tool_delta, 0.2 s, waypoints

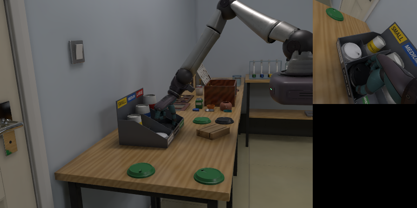R 20 379 1217, -1 100 1, -90 0 -43, 50, tips 15 2 124, 15 91 125, 6 44 66, -10 41 59, -22 41 54. Base. Camera 427, -1 22 97, 100 5 0

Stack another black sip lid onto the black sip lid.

R501500511500500500485t500507500i500493500m500500500r500500501l500500500 B500500500
